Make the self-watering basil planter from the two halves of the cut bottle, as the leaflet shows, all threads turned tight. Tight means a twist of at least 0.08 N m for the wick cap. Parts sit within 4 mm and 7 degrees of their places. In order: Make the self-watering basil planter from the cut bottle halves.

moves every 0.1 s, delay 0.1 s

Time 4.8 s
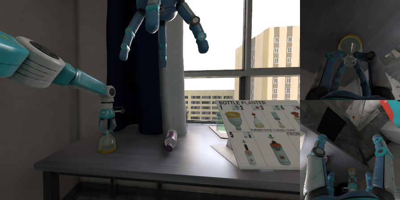C502 R504477292500600500402500521126t500427623i572500623m500572623r428500623e571435266 L441543379500600502598500479024t500519623i519500624m500482624r481500624e426476308 E513501

Lt500495497i490500495m500509495r510500495
Lt500492496i485500493m500513493r515500493
Lt500491496i485500493m500514493r515500493
Lm500513494
L499497499
L499490499
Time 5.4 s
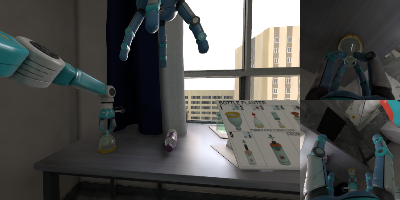C502 R504477292500600500402500521126t500427623i572500623m500572623r428500623e571435266 L441543379500600501598500479021t500518623i517500623m500484623r482500623e426476308 E513501

L500481498
L501471492
L502464484e480461493
L503461475e475454488
L505463467
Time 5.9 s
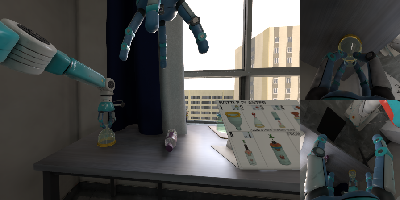C502 R504477292500600500402500521126t500427623i572500623m500572623r428500623e571434266 L442532376500600502598500479021t500518623i517500623m500484623r482500623e421465307 E513501

L506467461
L507471458
L507473456
L507474456
L507475456e482475478
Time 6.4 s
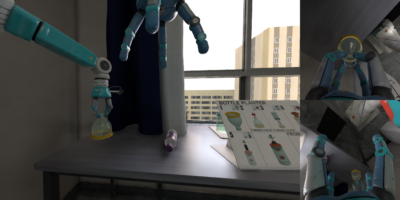C502 R504477292500600500402500521126t500427623i572500623m500572623r428500623e571435266 L445515356500600502598501480021t500518623i517500623m500484623r482500623e406444296 E513501

L507476456e483477477
L507475456e484481478
L506475456e484484478
L506475456e486485478
L507476457e487487479
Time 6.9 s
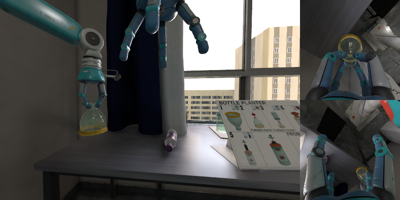C502 R504477292500600500402500521126t500427623i572500623m500572623r428500623e571435266 L449502332500600502598501480021t500518623i517500623m500484623r482500623e396432283 E513501

L506478460e489489482
L505480465e491491484
L504485474e494494488
L503489482e496496492
L502494491
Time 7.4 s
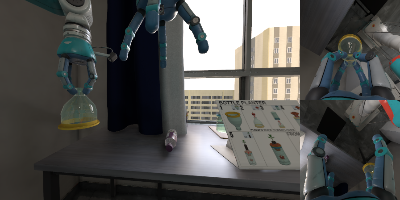C502 R504477292500600500402500521126t500427623i572500623m500572623r428500623e571434266 L452491311500600502598501480021t500518623i517500623m500484623r482500623e391426273 E513501

L500497497
hold
hold
L500499499 E498501
E485505
E459513
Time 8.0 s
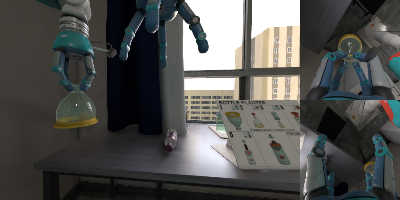C502 R504477292500600500402500521126t500427623i572500623m500572623r428500623e571434266 L452490310500600501598500480021t500518623i517500623m500484623r482500623e391426273 E513501

E426523
Lt500491496i486501494r514501494 E395534
Li486501494r514501494 E370542
Li486501494r514501494 E355546
Li486501493r514501493 E352547
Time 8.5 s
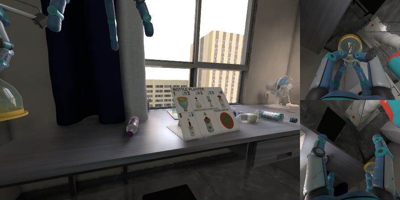C509 R476473287500600500402500480126t500427623i572500623m500572623r428500623e548431290 L421486283499600501598500521021t500518623i517500623m500483623r482500623e380422225 E489509

Li486501493r514501493 E360545
Li486501493r514501493 E379539
Li486501494r514501494 E407530
Li486501494r514501494 E442518
Li486501494r514501494
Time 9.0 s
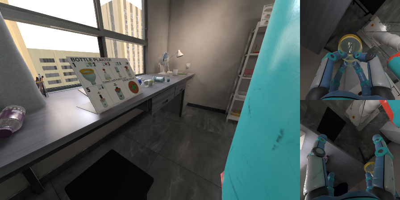C523 R438467253500600500443500418126t500427623i572500623m500572623r428500623e488424305 L401480213499600500557500582021t500518623i517500623m500483623r482500623e411416142 E446523

Li486502493r514502493
Li486502493m499513494r514502493
Li486502493m499513494r514502493
Li486502493m499513494r514502493
Li486502493m499513494r514502493
Li486502493m499513494r514502493 E501500
Li486502493m499513494r514502493 E510499
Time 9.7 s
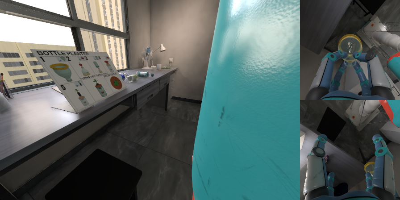C524 R436466249500600500448500414126t500427623i572500623m500572623r428500623e482424304 L402479207499600500552500586021t500518623i517500623m500483623r483500623e416415136 E442524

Li486502493m499513494r514502493 E531498
Li486502493m499513494r514502493 E561496
Li486502493m499513494r514502493 E591494
Li486502493m499513494r514502493 E618492
Li486502493m499513494r514502493 E640491
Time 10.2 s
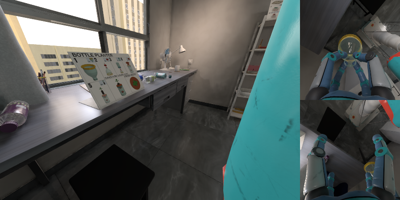C523 R443466263500600500431500428126t500427623i572500623m500572623r428500623e500424306 L401480228499600501569500573021t500518623i517500623m500483623r483500623e399416156 E454523

Li486502493m499512494r514502493 E654490
Li486502493m499512494r514502493 E659490
Li486502493m499513494r514502493 E656490
Li486502493m499513494r514502493 E645490
Li486502493m499512494r514502493 E626491
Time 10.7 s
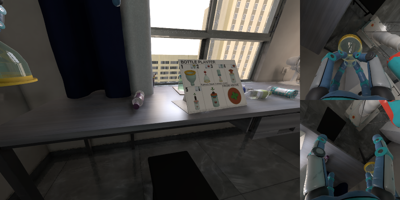C520 R490468291500600500400500501126t500427623i572500623m500572623r428500623e561425280 L436481299500600501600500500021t500518623i517500623m500483623r483500623e383417250 E501520

Li486502493m499512494r514502493 E600493
Li486502493m499512494r514502493 E568496
Li486502493m499512494r514502493
Li486502493m499512494r514502493
Li486502493m499512494r514502493
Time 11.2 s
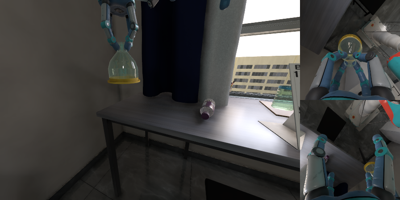C518 R526469287500600500414500551126t500427623i572500623m500572623r428500623e581426241 L483482321500600501586500449021t500518623i517500623m500483623r483500623e413418306 E531518

Li486502493m499512494r514502493
Li486502493m499512494r514502493
Li486502494m499512495r514502494
Li486502494m499512495r514502494
Li486502493m499512494r514502493 B500500499
Li486502493m499513494r514502493 B499500494
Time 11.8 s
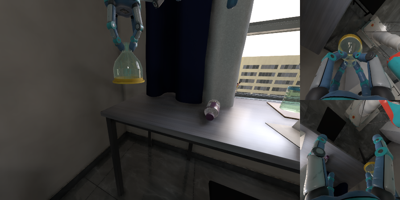C518 R527469287500600500414500552126t500427623i572500623m500572623r428500623e582426240 L484482321500600501586500448021t500518623i517500623m500483623r482500623e413418306 E532518

Li486502493m499513494r514502493 B499500486
Li486502493m499512494r514502493 B498500477
L500498499i486502493m499512494r514502493 B497499468
Li486502493m499512494r514502493 B496498461
L501499499i486502493m499512494r514502493 B495497455
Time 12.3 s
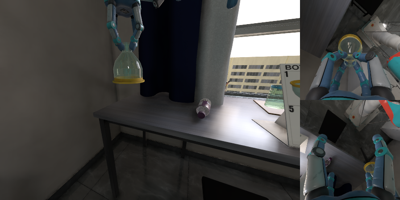C518 R527469287500600500414500552126t500427623i572500623m500572623r428500623e581426242 L484482321500600501586500448021t500518623i517500623m500483623r483500623e412418305 E532518

R501499500 Li486502493m499512494r514502493 B495496448
Li486502493m499512494r514502493 B495495440
Li486502493m499512494r514502493 B494493433
L500499500i486502493m499512494r514502493 B493491427
R500499499 Li486502493m499512494r514502493 B493489421
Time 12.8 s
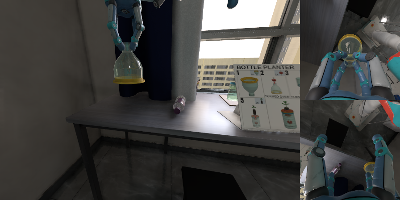C518 R527469287500600500414500552126t500427623i572500623m500572623r428500623e581426243 L484482321500600501586500448021t500518623i517500623m500483623r483500623e412418305 E532518

Lt500491495i486502493m499512494r514502493 B493487414
L501499500500501499500i486502493m499512494r514502493 B493485408
Li486502493m499512494r514502493 B494484403
R500498499 L501498500500500500500t500491496i486502494m499512495r514502494 B495482402
Li486502494m499512495r514502494 B495479404
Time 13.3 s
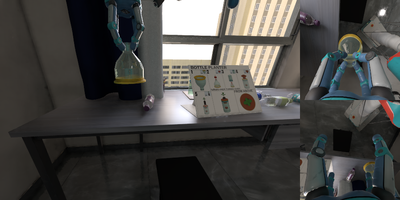C518 R527469287500600500414500552126t500427623i572500623m500572623r428500623e581427243 L485482321501600501585500448021t500518622i517500623m500483623r483500623e411418304 E532518

Li486502494m499512495r514502494 B494477407
Li486502493m499513494r514502493 B494474410
L499499499i486502493m499513494r514502493 B494472410
Li486502493m499513494r514502493 B494469413
Li486502494m499513494r514502494 B494468417
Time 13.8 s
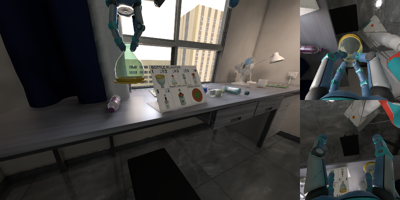C518 R527469287500600500414500552126t500427623i572500623m500572623r428500623e581426243 L485482321501600501585500448021t500518622i517500623m500483623r483500623e411418304 E532518

Li486502494m499513494r514502494 B494465425
R500499500 Li486502494m499513494r514502494 B495462433
Li486502493m499513494r514502493 B495460438
L500499500i486502493m499513494r514502493 B495458450
Li486502493m499513494r514502493 B495456461
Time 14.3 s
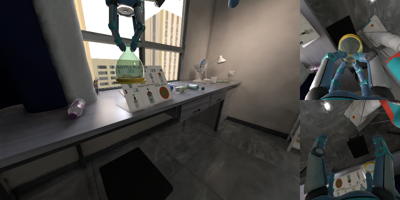C518 R527469287500600500414499552126t500427623i572500623m500572623r428500623e581426241 L485482321501600501585500448021t500518622i517500623m500483623r483500623e412418305 E532518

Li486502493m499513494r514502493 B495454466
R500499499 Li486502493m499513494r514502493 B495453473
L500499499i486502493m499513494r514502493 B495451480
Li486502493m499513494r514502493 B496450488
L498498498i486502493m499513494r514502493 B498450495
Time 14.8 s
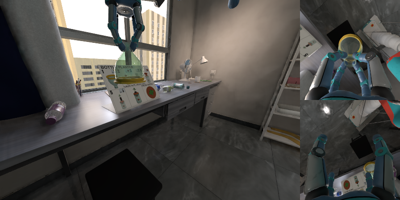C518 R527469287500600500414500552126t500427623i572500623m500572623r428500623e582426240 L485482321501600501585500448021t500518622i517500623m500483623r483500623e413418306 E532518

Li486502494m499513494r514502494 B505449502
Li486502494m499513494r514502494 B516448508
R500500503 Li486502494m499513494r514502494 B527449506
Li486502493m499513494r514502493 B537449502
Li486502493m499513494r514502493 B545449497
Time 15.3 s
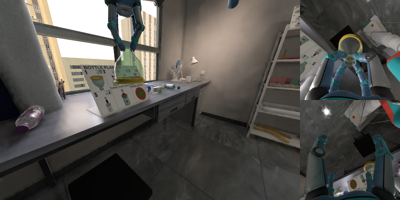C518 R527469287500600500414500552126t500427623i572500623m500572623r428500623e581426239 L485482321501600501585500448021t500518622i517500623m500483623r483500623e412418304 E532518

Li486502493m499513494r514502493 B552449494
Li486502493m499513494r514502493 B558449492
Li486502493m499513494r514502493 B561450490
Li486502493m499513494r514502493 B561450490
Li486502493m499513494r514502493 B560449492
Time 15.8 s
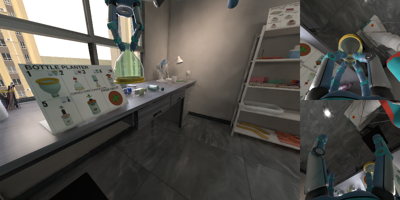C518 R527469287500600500414500552126t500427623i572500623m500572623r428500623e580426238 L485482321501600501585500448021t500518622i517500623m500483623r483500623e411418302 E532518

Li486502493m499513494r514502493 B556449495
Li486502493m499513493r514502493 B549449498
Li486502493m499513493r514502493 B540448502
Li486502493m499513494r514502493 B531448507
Li486502493m499512494r514502493 B520448513
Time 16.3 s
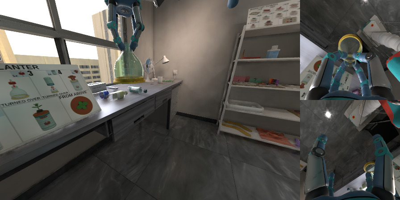C518 R527469287500600500414500552126t500427623i572500623m500572623r428500623e580426239 L485482321501600501585500448021t500518622i517500623m500483623r483500623e412418304 E532518

L498498498i486502493m499512494r514502493 B509447518
Li486502493m499513494r514502493 B505447523
Li486502493m499513494r514502493 B507448520
L501499501500499500500i486502493m499513494r514502493 B513448524
L502500503i486502493m499513494r514502493 B520449534
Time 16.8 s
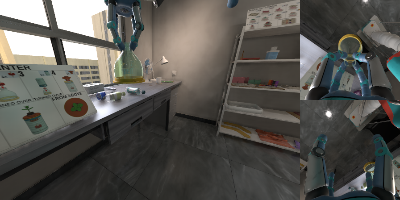C518 R527469286500600501414500552126t500427623i572500623m500572623r428500623e582426240 L484482321501600502585500448021t500518622i517500623m500483623r483500623e413418306 E532518

Li486502493m499513494r514502493 B526450544
Li486502493m499513494r514502493 B531451552
R498498498 L498498497i486502493m499513494r514502493 B537453557
Li486502493m499513494r514502493 B543456562
Li486502493m499512494r514502493 B548457567
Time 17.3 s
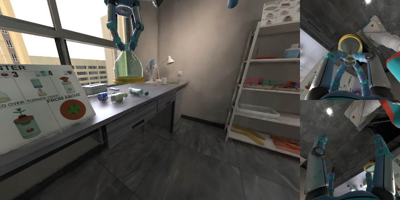C518 R527469287500600500414500552126t500427623i572500623m500572623r428500623e582426241 L484482321501600502586500449021t500518622i517500623m500483623r483500623e413418307 E532518

L500500501i486502493m499512494r514502493 B552460572
Li486502493m499513494r514502493 B555463574
R499499501 Li486502493m499513494r514502493 B558466576
Li486502493m499513494r514502493 B561469579
Li486502493m499512494r514502493 B563472582
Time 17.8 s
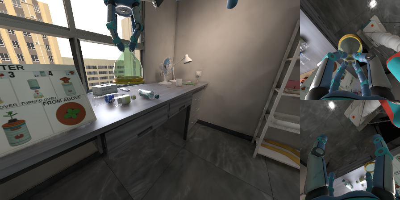C518 R526469287500600500414500552126t500427623i572500623m500572623r428500623e582427241 L484482321501600501586500449021t500518622i517500623m500483623r483500623e413418307 E532518

L499499501i486502493m499512494r514502493 B565476584
Li486502493m499512494r514502493 B566480584
R499499500 Li486502493m499512494r514502493 B568484585
Li486502494m499512494r514502494 B569488586
Li486502494m499512494r514502494 B569491587
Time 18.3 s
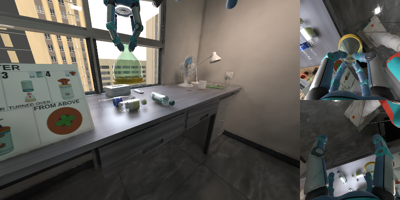C518 R526469287500600500414500552126t500427623i572500623m500572623r428500623e580426235 L484482321501600501586500449021t500518622i517500623m500483623r483500623e413418305 E532518

Li486502493m499512494r514502493 B569495585
Li486502493m499512494r514502493 B570499584
R499499501 Li486502493m499512494r514502493 B569502583
Li486502493m499512494r514502493 B568505576
Li486502493m499512494r514502493 B566508566
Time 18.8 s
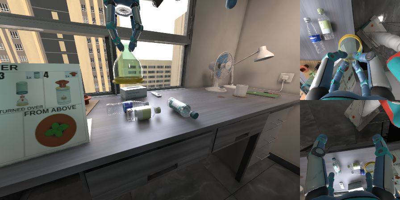C518 R526469287500600500414500552126t500427623i572500623m500572623r428500623e580426235 L484482321501600501586500449021t500518622i517500623m500483623r483500623e413418305 E532518

Li486502493m499512494r514502493 B563510555
Li486502493m499512494r514502493 B560511541
Li486502493m499512494r514502493 B557512528
Li486502493m499512494r514502493 B553513519
Li486502493m499512494r514502493 B547513515
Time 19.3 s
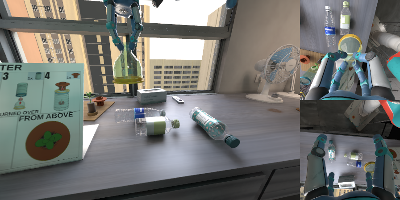C518 R526469287500600500414500552126t500427623i572500623m500572623r428500623e581426240 L484482321501600501586500449021t500518622i517500623m500483623r483500623e413418306 E532518

R500499498 L500498499i486502493m499512494r514502493 B542514510
Li486502493m499512494r514502493 B537515505
R500498498 Li486502493m499512494r514502493 B531515501
Li486502493m499512494r514502493 B526516497
Li486502493m499512494r514502493 B520517493
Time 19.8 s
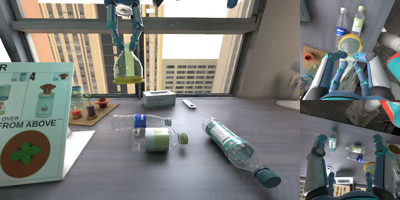C518 R527469287500600500414500552126t500427623i572500623m500572623r428500623e581426238 L484482321501600501586500449021t500518622i517500623m500483623r483500623e413418305 E532518

Li486502494m499512495r514502494 B513517488
Li486502494m499512495r514502494 B506518483
Li486502493m499512494r514502493
Li486502493m499513494r515502493
Li486502493m499513494r515502493
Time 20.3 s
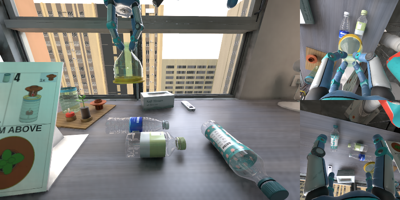C518 R527469287500600500414500552126t500427623i572500623m500572623r428500623e581426240 L484482321501600501586500449021t500518622i517500623m500483623r483500623e413418306 E532518

Li486502493m499513494r514502493
Li486502493m499513494r514502493
Li486502493m499513494r514502493
Li486502493m499513494r514502493
Li486502493m499513494r514502493
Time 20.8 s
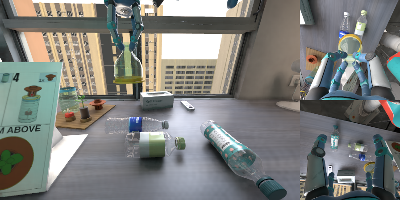C518 R527469287500600500414500552126t500427623i572500623m500572623r428500623e582426240 L484482321501600501586500449021t500518622i517500623m500483623r483500623e413418306 E532518

Li486502493m499513494r514502493
Rt500501500i499500500m500499500r501500500 Li486502493m499513494r514502493 B500500500
R504501497500496500500t500509500i491500500m500491500r509500500 L503500497500498500500i486502494m499513494r514502494
R510505494500490500500t500512500i488500500m500488500r512500500 L509504493500494500500i486502494m499513494r514502494
R518508488500482500500t500511500i489500500m500489500r511500500 L515507485500489500500i486502493m499513494r514502493
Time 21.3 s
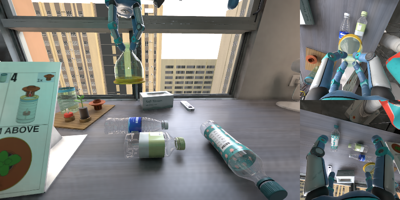C518 R529470286500600500411500546117t500435624i565500624m500565624r435500624e584427240 L486483320501600501588500452021t500518622i517500623m500483623r483500623e415417306 E532518

R525512483500475500500t500508499i490500499m500490499r510500499 L521510480500484500500i486502493m499513494r515502493
R531516481500470500500t500506500i490500500m500490500r510500500 L527513477499480500500i486502493m499513494r515502493
R535518480500466500500t500505500i489500500m500489500r511500500e537517484 L531515474499478500500i486502493m499513494r514502493e538487496
R536518479500465500500t500506500i488500500m500488500r512500500 L532516472500477500500i486502493m499513494r514502493e542486493
R535518478500465500500t500507500i489500500m500489500r511500500 L532516472500477500500i486502493m499513494r514502493e544489492
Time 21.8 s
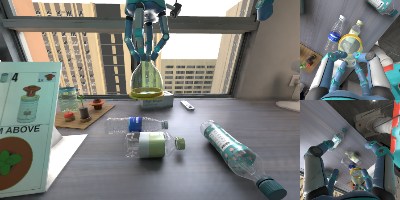C518 R544478277500600500400500496093t500445623i551500623m500551623r449500623e599434235 L499490309500600501599500483021t500518622i517500623m500483623r483500623e429413306 E532518

R535518478500465499500t500508500i489500500m500489500r511500500 L532517472499477499500i486502493m499513494r514502493e544492490
R535518479499465499500t500508500i489500500m500489500r511500500 L532517473499476499500i486502493m499513494r514502493
R535518479499465500500t500508500i495500500m500495500r505500500 L530519474500476500500i486502493m499513494r514502493
R535518478500465500500t500508500i495500500m500495500r505500500 L528524476500477500500i486502493m499513494r514502493
R534517479500466500500t500501500 L524530479500478500500i486502493m499513494r514502493
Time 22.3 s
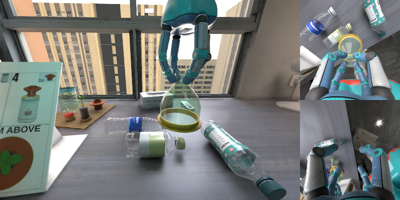C518 R564489266500600500424500435068t500456623i538500623m500538623r462500623e617447222 L517501294500600501596500528021t500518622i517500623m500483623r483500623e454409300 E532518

R531516481500468500500t500508498i484500496m500484496r516500496 L519535483500479500500i486502493m499513494r514502493
R524513485500474500500t500504500i499500500m500499500r501500500e515511473 L515539487499481500500i486502494m499513494r514502494
R517509489500482499500t500505500 L510541490499482500500i486502494m499513494r514502494
R510504494500490499500t500502500 L506540493500485499500i486502493m498513494r514502493
R504500497499496500500t500502500 L503536496500488499500i486502493m498513494r515502493
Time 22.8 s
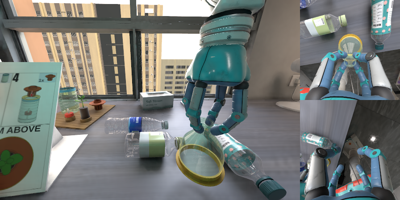C518 R578497258500600501463501407057t500464623i534500623m500534623r466500623e628455206 L527525287500600500578500562021t500518622i517500623m500483623r483500623e480417294 E532518

R500499498i501500500m500501500r499500500 L501528498500492500500i486502493m498513494r515502493
R499499499500500500500 L500520499500495500500i486502493m498513494r514502493
L499511499500497500500i486502493m498513494r514502493
R499498499 L499504499i486502493m498513494r514502493
Li486502493m498513494r514502493
